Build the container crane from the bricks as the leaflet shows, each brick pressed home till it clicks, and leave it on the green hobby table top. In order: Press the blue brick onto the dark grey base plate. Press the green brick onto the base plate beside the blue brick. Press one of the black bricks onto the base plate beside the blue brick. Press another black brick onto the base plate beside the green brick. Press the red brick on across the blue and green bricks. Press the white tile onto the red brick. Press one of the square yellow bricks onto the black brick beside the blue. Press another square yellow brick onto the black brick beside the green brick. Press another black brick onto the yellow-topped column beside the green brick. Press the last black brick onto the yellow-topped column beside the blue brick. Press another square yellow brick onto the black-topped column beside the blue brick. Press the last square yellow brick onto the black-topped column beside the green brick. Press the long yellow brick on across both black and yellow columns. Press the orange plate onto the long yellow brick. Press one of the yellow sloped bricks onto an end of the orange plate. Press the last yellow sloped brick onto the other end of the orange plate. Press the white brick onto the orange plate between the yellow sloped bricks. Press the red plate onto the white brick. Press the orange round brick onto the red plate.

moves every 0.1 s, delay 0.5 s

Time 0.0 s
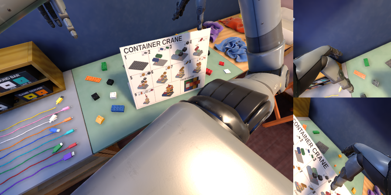C559 R543554374501600501434500575096t517487622i529606624m506607625r482607621e600571310 L429551355500600500566500425096t517513622i529394623m506393625r482393621e404533259

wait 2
Lr501511501
Lr504542495
Lr505562468
Lr503550450
Lr501522458
Lr500504480
Lr500501493
Lm500501500r500500495
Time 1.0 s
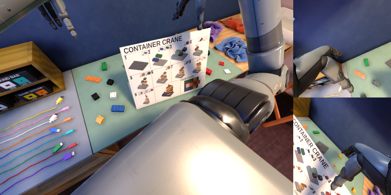C559 R543554374501600501434500575096t517487622i529606624m506607625r482607621e600571310 L429551355500600500566500425096t517513622i529394623m506393625r486438613e404533259

L502500497500503500500t500494502i499506501m500506500r500499496
L505499493500507500500t500489502i499511501m500512500
L509507487500512500500t500488501i499511500m500512500
L514520480500516500500t500488500i499512500m500512500
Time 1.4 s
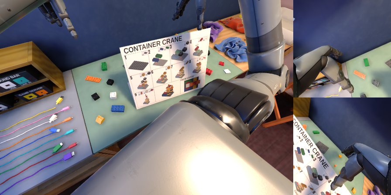C559 R543554374501600501434500575096t517487622i529606624m506607625r482607621e600571310 L429551355500600500566500425096t517513622i529394623m506393625r487461570e404533259

L518532475500517499500t500490500i499512500m500512500
L521537472500518499500t500490500i499506500m500510500
L523539471500518500500t500494500i500505500m500505500
L523540471500518500500t500496500m500503500e485523478
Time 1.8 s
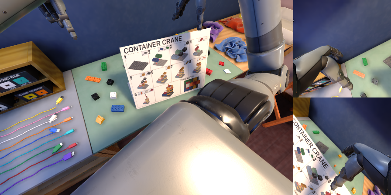C559 R543554374501600500434500575096t517487622i529606624m506607625r482607621e600571310 L431552352499600500558501419082t517503624i528405625m506404625r487460567e401535257

L522541471499518500500t500494500i500505500m500503500r500500499
L522540471499518499500t500499500i500501500m500501500r500501500
L523541471499517499500t500495500i500503500m500503500r500500499
L523540471500514500500t500502500i500499500m500499500r500500501
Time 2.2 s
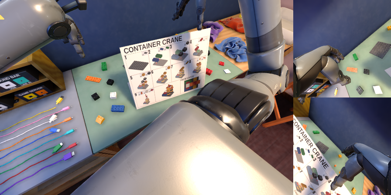C559 R543554374501600500434500575096t517487622i529606624m506607625r482607621e600571310 L440568340500600501535501406059t517491624i527415625m506416625r487460567e393546248

L522540471500510500500
L522540471500507500500
L521539473e500520490
L519535476
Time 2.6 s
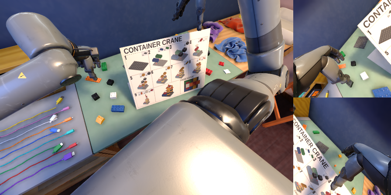C559 R543555374501600500434500575096t517487622i529606624m506607625r482607621e600571310 L450586328500600500509500400052t517487624i527419625m506419625r487460566e389557240

L514530482499500499500
L509525488
L505520494
L502516498
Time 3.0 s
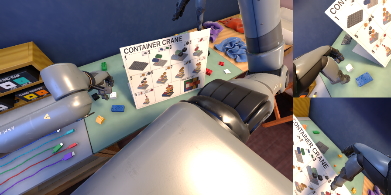C559 R543554374501600501434500575096t517487622i529606624m506607625r482607621e600571310 L460603316500600501497501400055t517489624i527418625m506417625r487460567e388566234

L500512500
L499506500
L499503500
hold
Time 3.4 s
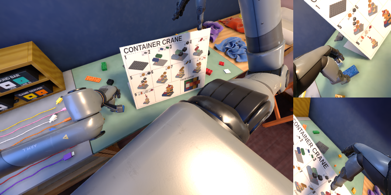C559 R543554374501600501434500575096t517487622i529606624m506607625r482607621e600571310 L464614310500600500497500400055t517489624i527418625m506417625r487460567e389573232

hold
hold
hold
L498508500500500501500t500497500i500503500m500503500
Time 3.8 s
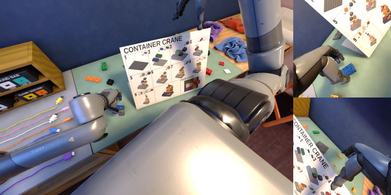C559 R543554374501600501434500575096t517487622i529606624m506607625r482607621e600571310 L464617310500600500497500400055t517489624i527418625m506417625r487460567e389574231

L496516500t500495500i500505500m500505500
L497517500500500501500m500505500
L499513499t500496500i500505500m500505500
L500508499t500496500i500505500m500505500
L500504500t500496500i500505500m500505500
Lt500496500i500505500m500505500
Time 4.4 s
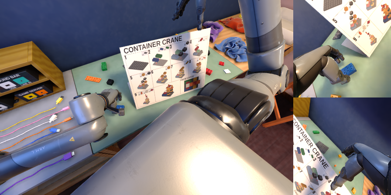C559 R543554374501600501434500575096t517487622i529606624m506607625r482607621e600571310 L463620310500600500497500400052t517488624i527419625m506419625r487460567e390576230

Lt500496500i500505500m500505500
Lt500495500i500505500m500505500
Lt500495500i500505500m500505500
L501496500t500498500i500505500m500505500e498495502
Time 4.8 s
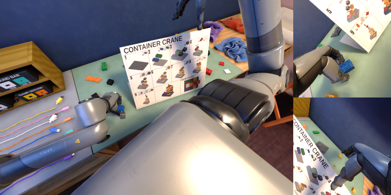C559 R543554374501600501434500575096t517487622i529606624m506607625r482607621e600571310 L463624310499600500497500400040t517482624i526426625m506426625r487460567e390578229

L500493500t500497499i500501499m500501499
L500490500t500492498i500502499m500502498r500500498
L500488500t501487497i500503499m500503498r500500497
L500491500i500505499m500505499r500500497
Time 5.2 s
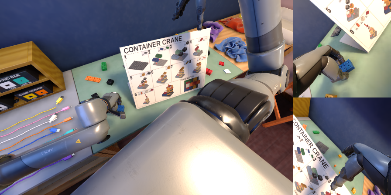C559 R543554374501600501434500575096t517487622i529606624m506607625r482607621e600571310 L463625310499600500497500400030t517478624i525432625m506432625r487460567e390578229

Lr500500497
Lr500500497
Lr500500497
Lr500500497
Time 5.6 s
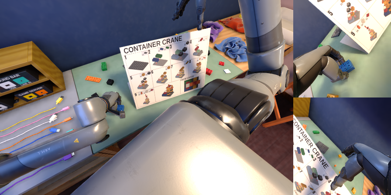C559 R543554374501600501434500575096t517487622i529606624m506607625r482607621e600571310 L463621310499600500497500400028t517477624i525432624m506432624r487460566e390575230

R500497499 L500498499
R500492500e500493500 L500493499t501490498m500506498r500499497e499492500
R500487500e500487499 L500487500e500485500
R500483500e500482499 L500483500e500481500
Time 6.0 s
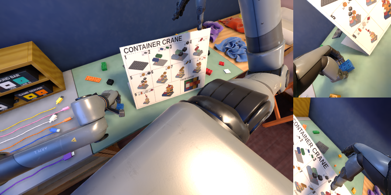C559 R543554374501600501434500575096t517487622i529606624m506607625r482607621e600571310 L463620310499600500497500400027t517476623i525432625m506432625r487460562e390575230

R500479499e500479500 L500479500r500499499e500480500
R500475500e500476502 L500474500e499477500
R500473500e499476502 L500473500e499476500
R500475500e500477501 L499476500e500477500
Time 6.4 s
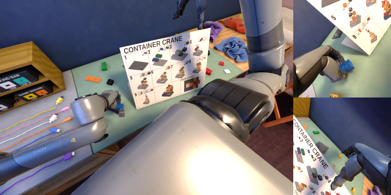C559 R543554374501600501434500575096t517487622i529606624m506607625r482607621e600570310 L463619310499600500497500400027t517476623i525432625m506432625r487459558e389573230

R500478500e500478500 L500478500e500478500
R500479500e500479499 L500479500e500478500
R500477500e500478500 L500477500e500477500
R500477500e500477500 L500477500e500477500
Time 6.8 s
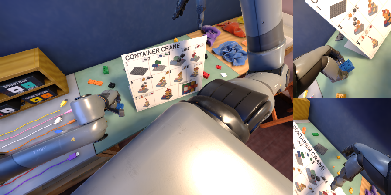C559 R543553374501600501434500575096t517487622i529606624m506607625r482607621e600569311 L463619310499600500497500400027t517476623i525432625m506433625r487458557e389573231

R500478499e501477500 L500477500e500478500
R500480499e501480499 L500480500e500480500
R500481500e500481500 L500481500e500480499
R500478500e500479500 L500479500e500478500
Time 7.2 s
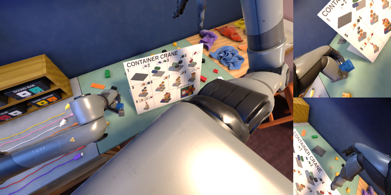C559 R543553374501600501434500575096t517487622i529606624m506607625r482607621e600569311 L463619310499600500497500400027t517476623i525432625m506433625r487458557e389573231

R500477500e500478500 L500477500e500478500
R500479500e500478500 L500478499e500479500
R500480500e500480500 L500480499e500480499
R500480500e500480500 L500480500e500479500
